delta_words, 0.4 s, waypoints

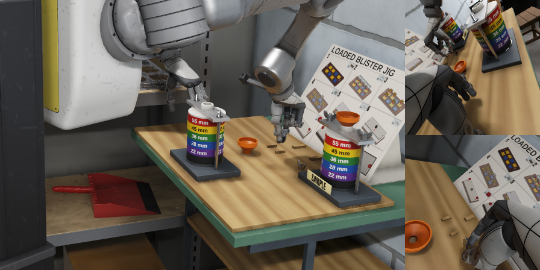R 245 603 1667, 0 100 1, 60 0 80, 2, tips 16 36 134, 17 61 135, 7 47 73, -11 43 65. L -24 600 1823, 0 100 0, -81 0 59, 64, tips 12 -11 134, 25 -91 136, 7 -91 135, -11 -92 131. Base. Camera 685, 2 34 94, 100 -6 0

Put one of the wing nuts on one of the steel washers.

R left 82 up 63 near 2 cw 16 close 2t502517495i503485494m500500496r500501497 L right 0 open 1t500500500i500500500m500500500r500499500 B500500500
